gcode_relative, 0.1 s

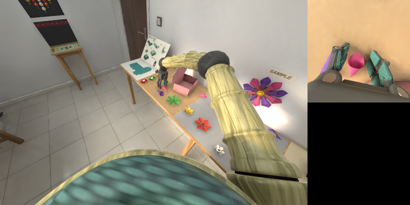R 932 137 802, 1 0 -100, 75 -66 0, 60. Base. Camera 127 19 1449, 65 16 -75, 25 -97 0

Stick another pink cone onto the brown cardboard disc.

G91 G1 X-0.4 Y-0.2 Z-0.1 A0.0 B0.0 C0.0 S43.2
